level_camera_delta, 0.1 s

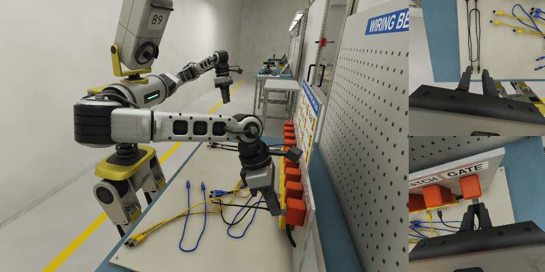R 168 360 432, 39 91 -12, -30 0 -95, 13. L 113 268 1120, 17 98 -10, -50 0 -87, 24. Base. Camera 530, 0 38 92, 100 0 0

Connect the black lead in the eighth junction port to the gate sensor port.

R509501496499500497487 L503501499500500500500 B500500500
